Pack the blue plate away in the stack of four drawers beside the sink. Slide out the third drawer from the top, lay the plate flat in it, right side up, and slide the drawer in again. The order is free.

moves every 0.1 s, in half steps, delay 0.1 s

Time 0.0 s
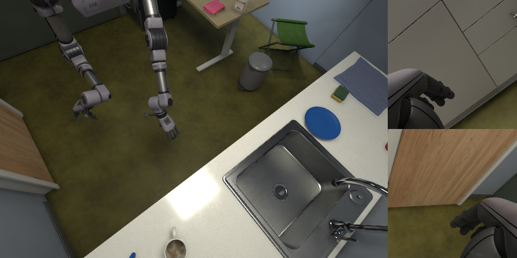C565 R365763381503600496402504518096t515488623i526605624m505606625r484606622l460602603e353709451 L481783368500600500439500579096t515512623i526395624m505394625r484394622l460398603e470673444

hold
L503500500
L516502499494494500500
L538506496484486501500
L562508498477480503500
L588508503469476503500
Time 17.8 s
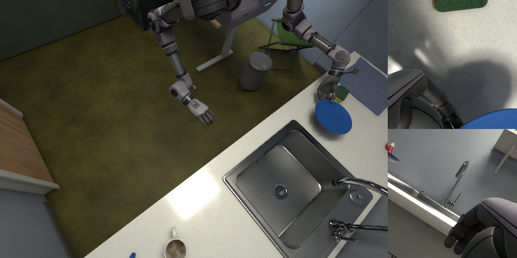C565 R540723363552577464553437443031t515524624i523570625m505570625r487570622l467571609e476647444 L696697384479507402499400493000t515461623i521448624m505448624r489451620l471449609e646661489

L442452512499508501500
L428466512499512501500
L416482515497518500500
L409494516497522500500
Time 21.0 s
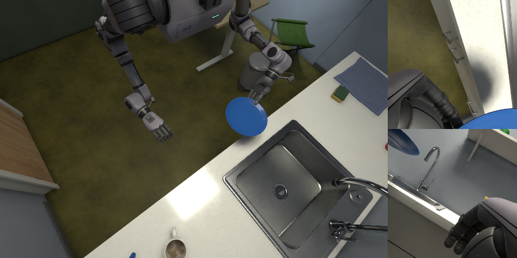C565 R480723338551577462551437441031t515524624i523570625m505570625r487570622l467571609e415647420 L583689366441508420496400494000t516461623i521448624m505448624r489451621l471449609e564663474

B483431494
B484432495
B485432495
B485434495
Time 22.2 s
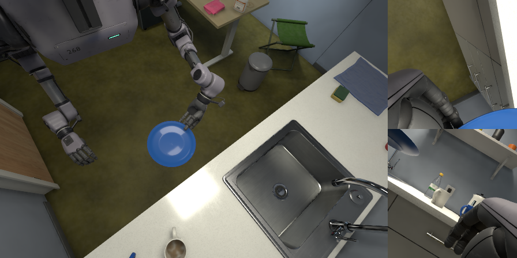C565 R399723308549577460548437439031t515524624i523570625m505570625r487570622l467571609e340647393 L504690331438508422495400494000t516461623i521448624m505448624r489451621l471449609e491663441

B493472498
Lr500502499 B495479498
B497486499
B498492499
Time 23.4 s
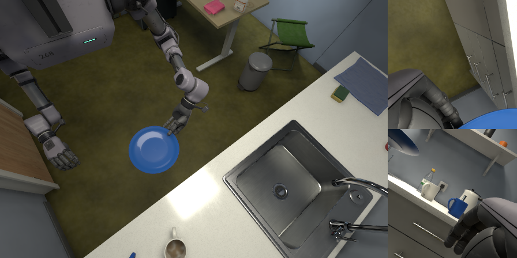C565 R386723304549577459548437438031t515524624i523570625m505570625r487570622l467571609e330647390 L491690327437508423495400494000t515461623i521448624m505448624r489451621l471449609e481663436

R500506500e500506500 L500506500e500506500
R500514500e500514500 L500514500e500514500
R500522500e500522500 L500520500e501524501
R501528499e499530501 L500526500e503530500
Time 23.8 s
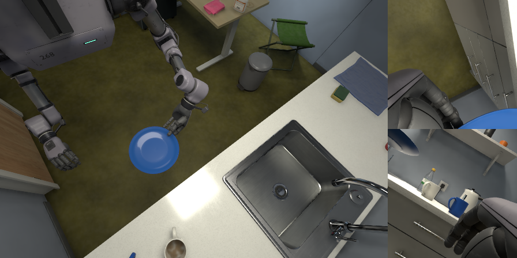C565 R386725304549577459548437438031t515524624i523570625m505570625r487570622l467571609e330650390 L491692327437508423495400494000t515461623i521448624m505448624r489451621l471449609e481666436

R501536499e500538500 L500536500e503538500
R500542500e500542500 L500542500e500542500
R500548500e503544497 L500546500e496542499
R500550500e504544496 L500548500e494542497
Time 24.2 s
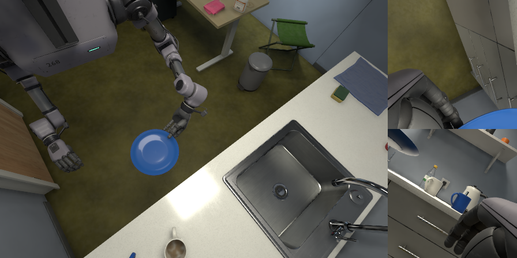C565 R386734304549577459548437438031t515524624i523570625m505570625r487570622l467571609e331659390 L491700327437508423495400494000t515461623i521448624m505448624r489451621l471449609e481675436

R500544500e501542499 L501544499e497542497
R500538500e499538501 L501538499e501540499
R500538500e500540500 L500538500e501540501
R500540500e500540500 L500538500e501540501
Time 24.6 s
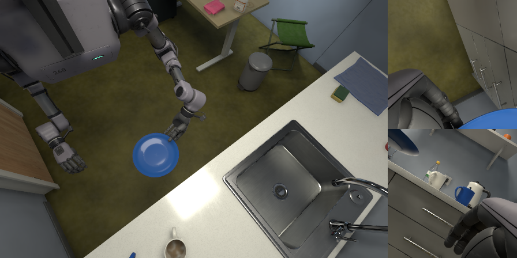C565 R386744304549577459548437439031t515524624i523570625m505570625r487570622l467571609e331668389 L491710327437508423495400494000t515461623i521448624m505448624r489451621l471449609e480684436

R500540500e499540501 L500536500e501540501
R500540500e500540500 L500538500e501540501
R500538500e500540500 L500538500e501540501
R500540500e500540500 L500540500e500540500
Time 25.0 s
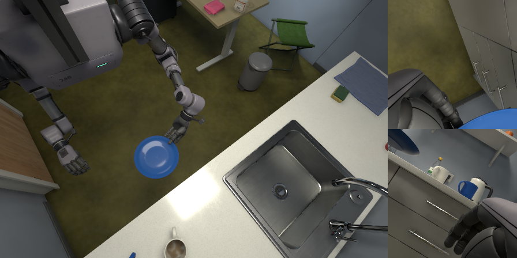C565 R386753304549577459548437438031t515524624i523570625m505570625r487570622l467571609e331677389 L491719327437508423495400494000t515461623i521448624m505448624r489451621l471449609e480693436

R500540500e500540500 L500538500e500538500
R500540500e500540500 L500538500e500540500
R501538499e499540501 L500536500e501540501
R500542500e500542500 L500540500e500542500
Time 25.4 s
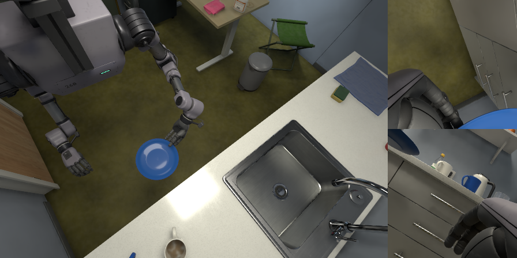C565 R386762304549577459548437438031t515524624i523570625m505570625r487570622l467571609e331686389 L491728327437508423495400494000t515461623i521448624m505448624r489451621l471449609e480702436

R500540500e500540500 L500540500e500540500
R500538500e500540500 L500538500e500540500
R500538500e499538501 L501536499e503540500
R500540500e500540500 L501538499e503540500
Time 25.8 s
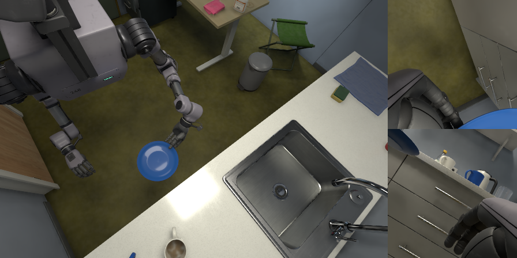C565 R386770304549577459548437439031t515524624i523570625m505570625r487570622l467571609e331694389 L491737327437508423495400494000t515461623i521448624m505448624r489451621l471449609e480711436

R500540500e500540500 L500538500e501540501
R501540499e500540500 L500538500e500540500
R500540500e500540500 L500540500e500540500
R500540500e500540500 L500540500e500540500
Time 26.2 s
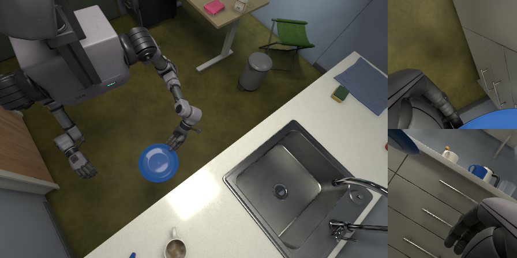C565 R386779304549577459548437438031t515524624i523570625m505570625r487570622l467571609e331703389 L491746327437508423495400494000t515461623i521448624m505448624r489451621l471449609e480720436

R500538500e500540500 L500538500e501540501
R500540500e500540500 L500538500e501540501
R500538500e499538501 L500536500t506466481m500508496r500502499e501538501
R500540500e500540500 L500540500e500540500
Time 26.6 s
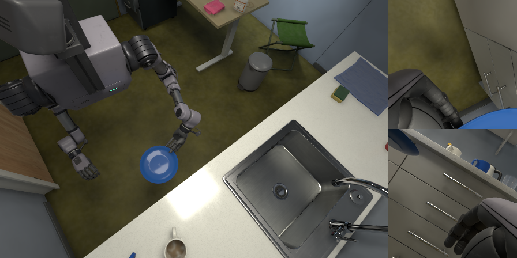C565 R386788304549577459548437438031t515524624i523570625m505570625r487570622l467571609e331712389 L491755327437508423495400494000t515461623i521448624m505448624r489451621l471449609e480728436

R500536500e500538500 L500536500e501538501
R500538500e500538500 L500536500e501538501
R501538499e500540500 L500536500e501538501
R501536499e499538501 L500534500e504538501
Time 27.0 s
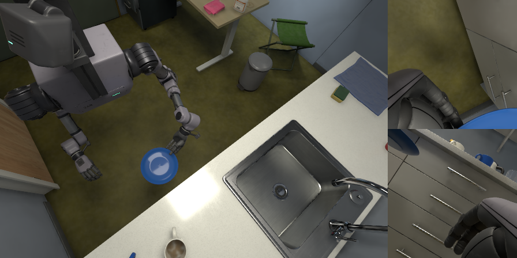C565 R386797304549577459548437438031t515524624i523570625m505570625r487570622l467571609e331721389 L491763327437508423495400494000t516461623i521448624m505448624r489452621l471449609e480737436

R500528500e496534504 L501528499e508536503
R500520500e496524504 L501520499e507526501
R500512500e499514501 L500510500e501514501
L500504500
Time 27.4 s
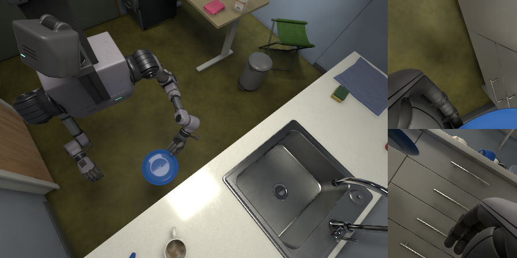C565 R386802304549577459548437438031t515524624i523570625m505570625r487570622l467571609e330726390 L491769327437508423495400494000t516461623i521448624m505448624r489452621l471449609e481743436

hold
hold
R504502496
R519504479
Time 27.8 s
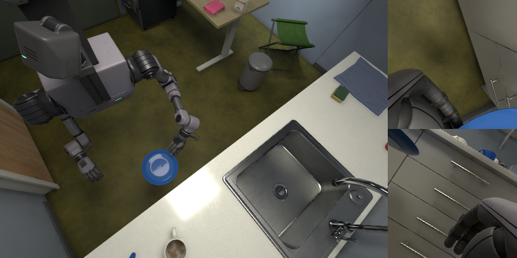C565 R386803304549577459548437438031t515524624i523570625m505570625r487570622l467571609e330727390 L491769327437508423495400494000t516461623i521448624m505448624r489452621l471449609e481743437

R537506461
R554508441
R564510428
R568510424
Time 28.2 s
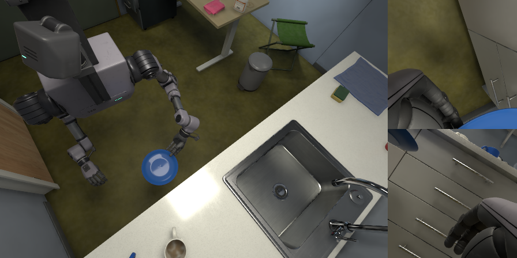C565 R395804294549577459548437439031t515524624i523570625m505570625r487570622l467571609e337735383 L491769327437508423495400494000t516461623i521448624m505448624r489452621l471449609e481743437

R567510425
R565510427
R565510427
R567510425
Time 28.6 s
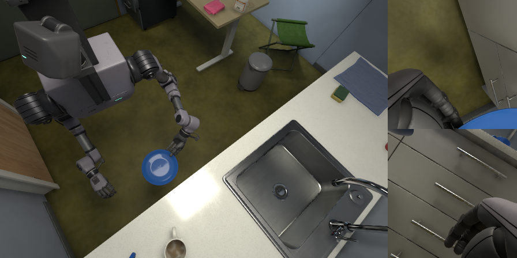C565 R410806277549577459548437438031t515524624i523570625m505570625r487570622l467571609e349746371 L491769327437508423495400494000t516461623i521448624m505448624r489452621l471449609e481743437

R567510425
R570510425
R567510428
R565510427
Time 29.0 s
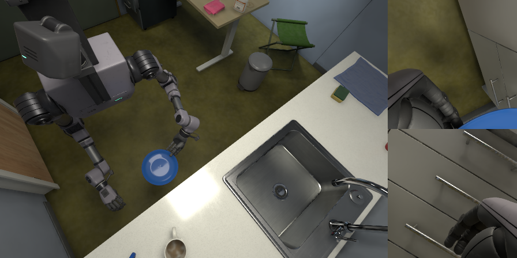C565 R426809261549577459548437439031t515524624i523570625m505570625r487570622l467571609e361752356 L491769327437508423495400494000t516461623i521448624m505448624r489452621l471449609e481743436

R567510425
R564512428
R558516437
R547524451
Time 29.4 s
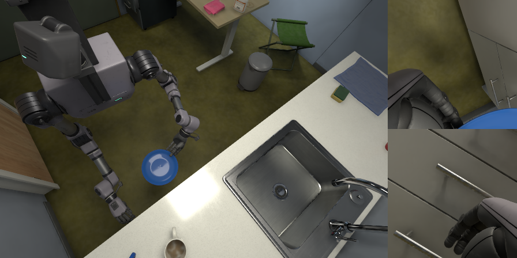C565 R440812245549577459548437439031t515524624i523570625m505570625r487570622l467571609e374754339 L491769327437508423495400494000t516461623i521448624m505448624r489452621l471449609e481743436

R534530466
R526530478
R520526483
R511516489
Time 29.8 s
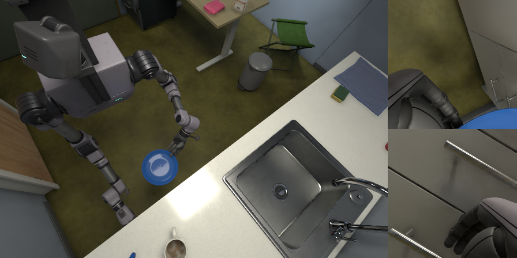C565 R448818238549577459548437439031t515524624i523570625m505570625r487570622l467571609e383752329 L491769327437508423495400494000t516461623i521448624m505448624r489452621l471449609e481743437

hold
hold
hold
hold
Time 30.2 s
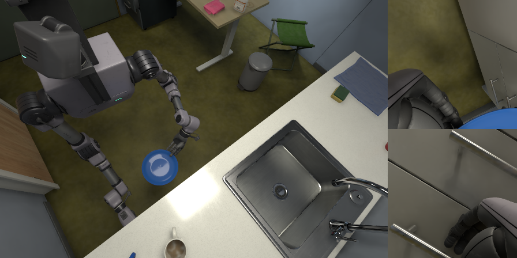C565 R449819237549577459548437438031t515524624i523570625m505570625r487570622l467571609e383752328 L491769327437508423495400494000t516461623i521448624m505448624r489452621l471449609e481743436

Li498518491m500507497
R503500500
hold
hold
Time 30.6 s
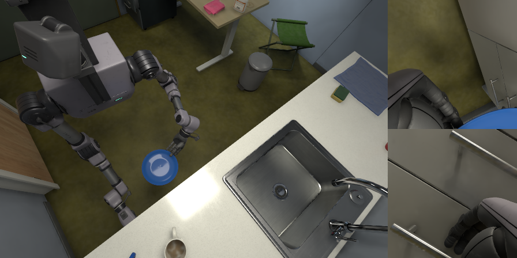C565 R449819237549577459548437438031t515524624i523570625m505570625r487570622l467571609e384752328 L491769327437508423495400494000t516461623i521448624m505448624r489452621l471449609e481743437

hold
R501504496t500504500i500497500m500497500r500496500l501497500
R504508493t500505500i500495500m500496500r500495500l501495500
R504508493t500505500m500496500r500495500
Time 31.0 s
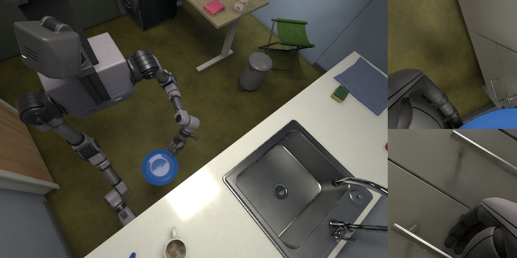C565 R449820236549577459548437438028t515525624i522568625m505569625r487568622l467570609e385752326 L491769327437508423495400494000t516461623i521448624m505448624r489452621l471449609e481743437

R504506496t500504500i500495500m500496500r500494500l501495500
Rt500504500i500495500m500496500r500495500l501495500
Rt500504500i500495500m500496500r500494500l501495500
Rt500504500i500495500m500496500r501494500l501495500
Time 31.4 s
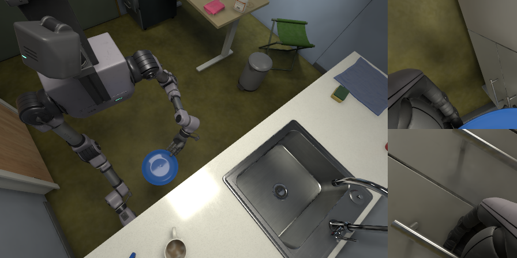C565 R450821235549577459548437438017t515531624i522562625m505563625r488562622l469563609e385751325 L491769327437508423495400494000t516461623i521448624m505448624r489452621l471449609e481743436

Rt500504500i500495500m500496500r500494500l501495500
Rt500504500i500495500m500496500r501494500l501495500
R499500501t500504500i499494500m500496500r501494500l501495500
R497500503t500505500i499494500m500496500l500499500
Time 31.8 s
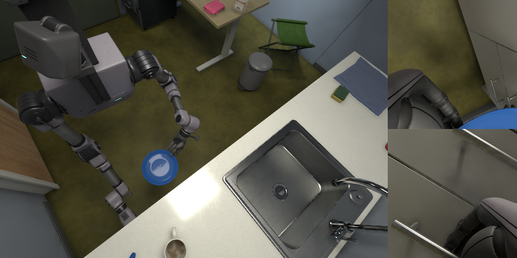C565 R450821236549577459548437438007t515535624i521556626m505559625r489554622l470558610e385751325 L491769327437508423495400494000t516461623i521448624m505448624r489452621l471449609e481743436

R494500506t500505500m500496500
R489502514t499500500i500499499m500495500
R479502527m500495500
R466502545t501510497i499491497m500499499r500496498l500498499
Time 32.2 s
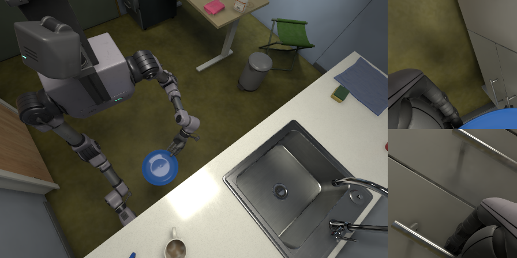C565 R449820237549577459548437439004t515537625i521557627m505555626r489554623l470559610e383752328 L492769326437508423495400494000t516461623i521448624m505448624r489452621l471449609e481743436

R452504565t503525491i498481494m500494496r501492497l500497499
R437506582t505537481i498473489m500489493r501489495l500496499
R432504590t506540478i498471487m500488493r501489495l500497499
R433504589l500497499
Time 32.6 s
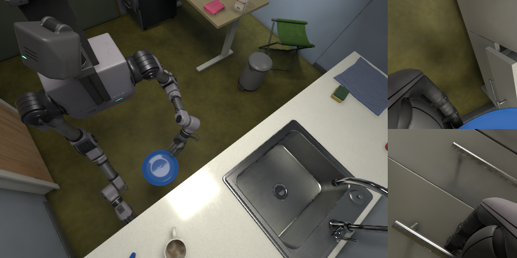C565 R439820249549577459548437439001t514540624i521556627m505555625r489554623l470558609e373754343 L492769326437508423495400494000t516461623i521448624m505448624r489452621l471449609e481743437

R436502583m500491495r501492496l500497499
R439494577m500495498r500496498l500497499
R440494576m500494497r500498499l500497499
R439494577
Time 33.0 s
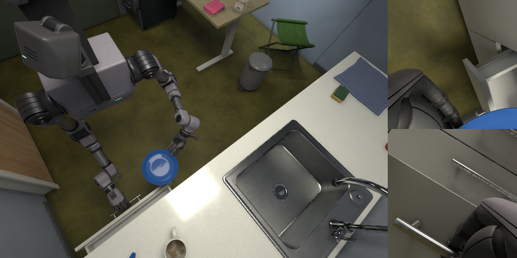C565 R426821267548578460548438438000t513542624i521553626m505550623r489550621l470558609e362752359 L492769327437508423495400494000t516461623i521448624m505448624r489452621l471449609e481743437

R439494580l499497499
R439494580l499498500
R437494582t508536479l499498500
R437492582r500498499l499498499
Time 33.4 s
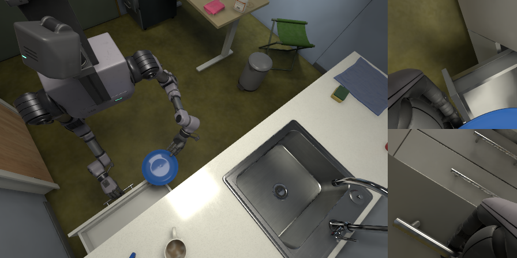C565 R413821283549577460548438438000t513542624i521553626m505550623r489550621l470559609e353746372 L492769326437508423495400494000t516461623i521448624m505448624r489452621l471449609e481743436

R439492580l499496499
R443492573l499497499
R450492563l499498500
R462492549t509537479l499498500
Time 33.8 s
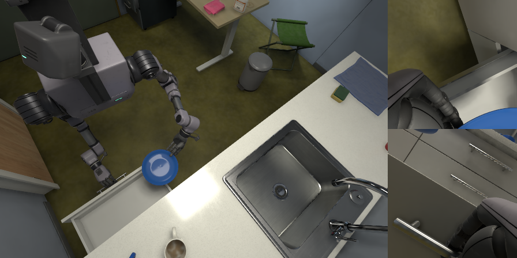C565 R400821300549578460548438438000t513542624i521553626m505550623r489550621l470558609e346739382 L491769327437508423495400494000t516461623i521448624m505448624r489452621l471449609e481743437

R471486537l499497499
R483486520r500499500l499497499
R494486506t507537478r500495498l500499500
hold
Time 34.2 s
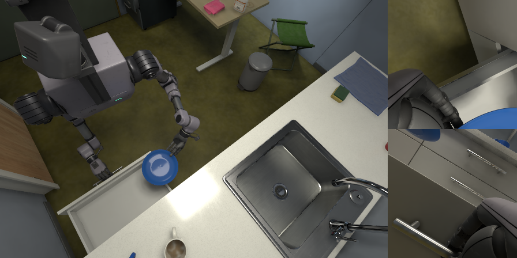C565 R395821307549578460548438438000t514541624i521553626m505550623r489550622l470558609e343737385 L491769327437508423495400494000t516461623i521448624m505448624r489452621l471449609e481743437

hold
R501496496t504521491i499488495m500498498r500498499
Rt500501500i500501500m500501500r500501500l500500499
Rt501500500r500502500l500501500
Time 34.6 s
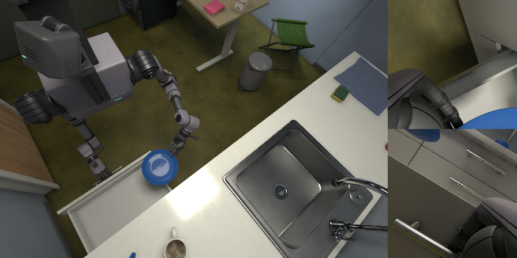C565 R395821306549577459548437439000t513540624i521552626m505549623r489549621l470558609e344737384 L491769327437508423495400494000t516461623i521448624m505448624r489452621l471449609e481743437

R501494499t500501500i500502500m500501500r500502500l500502500
R500496500t501502499m500501500r500502500
R494494503i500502500m500502500r500502500l500502500
R486480511t501500498i500505500m500506500r500505500l499505500
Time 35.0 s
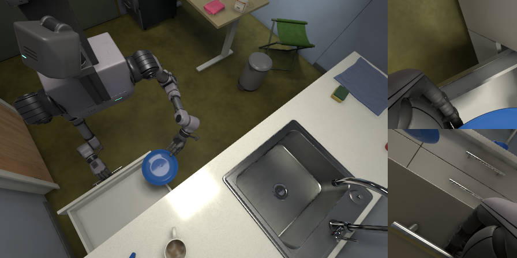C565 R395820306549577459548437439003t513534625i521554626m505551623r489551621l469560609e343736385 L491769327437508423495400494000t516461623i521448624m505448624r489452621l471449609e481743436

R476466521t501497498i501510500m500512501r499509500l498508500
R463460537t502495498i501511500m500514501r499513500l498509500
R456462546t502490499i501512499m500514501r499510500l498511500
R463470542t501488501i501511500m500511501r499510500l498511500
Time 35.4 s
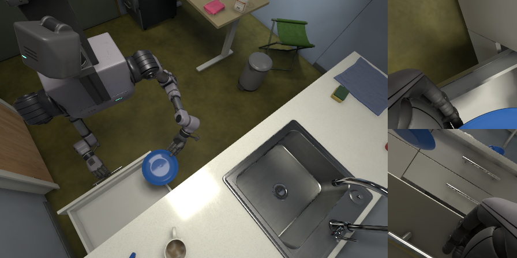C565 R389813312549577459548437438020t515529624i522564626m505565624r488563622l467568609e337728392 L491769327437508423495400494000t516461623i521448624m505448624r489452621l471449609e481743436

R473478532t500493501m500506501r499509500
R486488517
Ri500501500l500500501
Rr500501500l500498500
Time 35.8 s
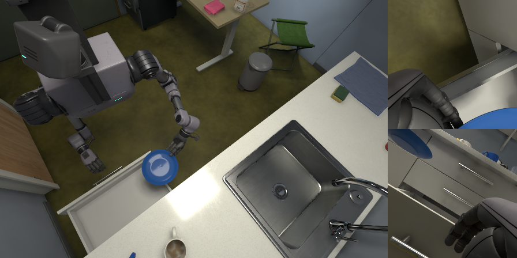C565 R384808318549577459548437438038t515520624i523573626m505573625r487573622l465578609e334723395 L491769327437508423495400494000t516461623i521448624m505448624r489452621l471449609e481743436

Rl501497500
Rl501497500
B499494498
B496483495
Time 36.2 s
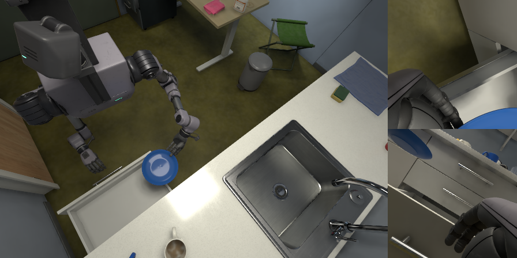C565 R384809318549577459548437438038t515520624i523573626m505573626r487573622l466575609e333724395 L491769327437508423495400494000t516461623i521448624m505448624r489452621l471449609e481743436

B493471491
B491461488
B489452486
B486444484
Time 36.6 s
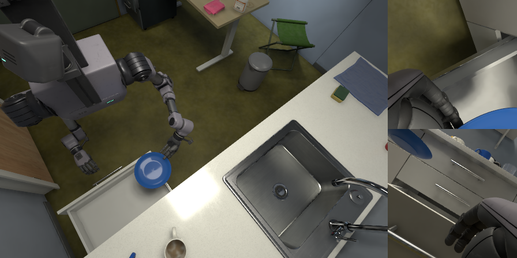C565 R369809314547577458546437437038t515520624i523573626m505573626r487573622l466574610e318724392 L476769319434508425495400494000t516461623i521448624m505448624r489452621l471449609e467743428

B485441483
B485438481
B485439481
B486442483
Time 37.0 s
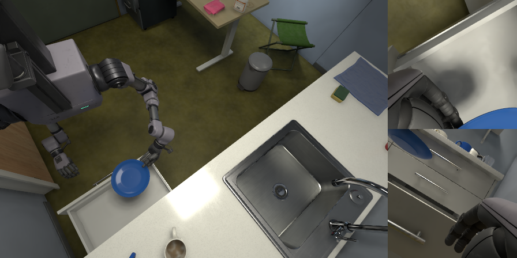C565 R339809307545577455542437435038t515520624i523573626m505573626r487573622l466574610e293724389 L447769307430508429495400494000t516461623i521448624m505448624r489452621l471449609e443743416

B488448485
B489454486
B491464489
B494475492
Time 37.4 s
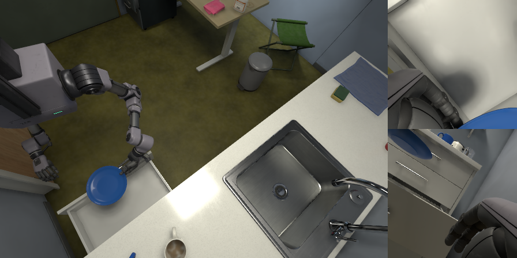C565 R314809303543577453539437433038t515520624i523573626m505573626r487573622l466574610e273724387 L422769298427508432495400495000t516461623i521448624m505448624r489452621l471449609e425743408

B497487496
hold
hold
hold
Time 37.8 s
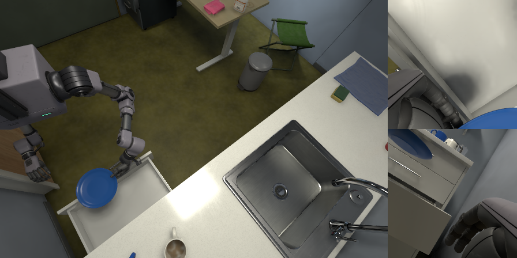C565 R309809303543577453539437432038t515520624i523573626m505573626r487573622l466574610e270724386 L416769296427508432495400495000t516461623i521448624m505448624r489452621l471449609e422743406

hold
hold
R499500499
hold
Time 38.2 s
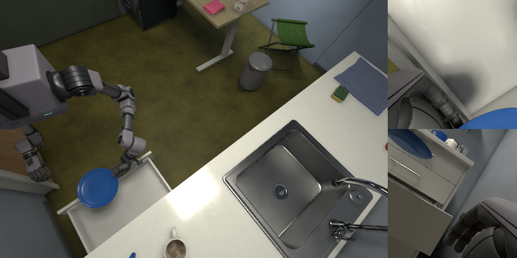C565 R309809303542577453539437432038t515520624i523573626m505573626r487573622l466574610e270724386 L416769296427508432495400495000t516461623i521448624m505448624r489452621l471449609e422743406

hold
hold
L523510489499498501500
L550522479500494500500
